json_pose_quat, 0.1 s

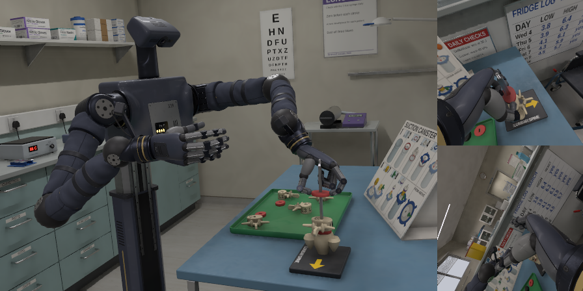R 578 -237 354, 36 92 17, 93 -35 -9, 96, tips 15 -12 123, 21 106 124, 4 106 125, -13 107 122, -28 104 102. L 726 -25 162, 15 -37 -92, -93 -38 0, 26, tips 17 -18 107, 16 -74 108, 6 -44 65, -10 -42 58, -21 -41 52. Camera 1306 -936 492, -70 69 -17, 71 70 -7
{"right": {"position": [0.578, -0.237, 0.354], "rotation": [0.461, -0.547, -0.337, -0.612], "gripper": 0.096, "thumb": [0.015, -0.012, 0.123], "index": [0.021, 0.106, 0.124], "middle": [0.004, 0.106, 0.125], "ring": [-0.013, 0.107, 0.122], "little": [-0.028, 0.104, 0.102]}, "left": {"position": [0.726, -0.025, 0.162], "rotation": [0.113, 0.812, -0.547, 0.170], "gripper": 0.026, "thumb": [0.017, -0.018, 0.107], "index": [0.016, -0.074, 0.108], "middle": [0.006, -0.044, 0.065], "ring": [-0.010, -0.042, 0.058], "little": [-0.021, -0.041, 0.052]}}

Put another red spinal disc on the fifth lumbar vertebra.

{"right": {"position": [0.578, -0.237, 0.353]}, "left": {"position": [0.726, -0.025, 0.122], "gripper": 0.012, "thumb": [0.017, -0.020, 0.107], "index": [0.017, -0.070, 0.107], "little": [-0.021, -0.041, 0.051]}}
